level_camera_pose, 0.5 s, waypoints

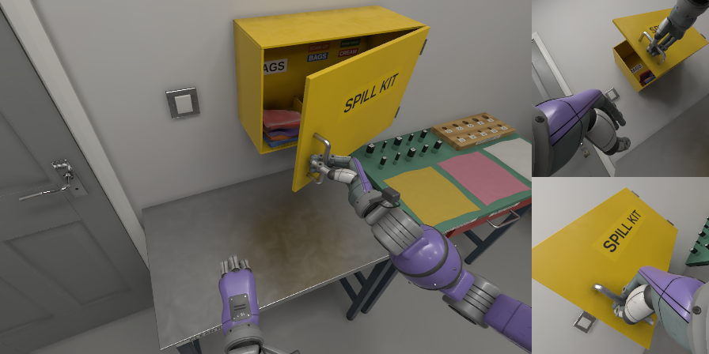R 122 424 482, -91 0 42, 42 0 91, 0, tips 15 43 123, 22 49 125, 4 45 123, -11 44 120. L -41 573 281, -15 71 69, 16 71 -69, 22, tips 15 -28 124, 21 -65 125, 4 -66 125, -12 -66 122. Base. Camera 824, 1 70 71, 100 -2 0
R530606371409500542542500591000t500500500i500500500m500500500r500500500 L490643320485571569516571431022t500500500i500500500m500500500r500500500 B500500500

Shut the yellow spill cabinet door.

R518606387419500559559501581001t505523489i497482491m501497498 L490643320485571569515571431022
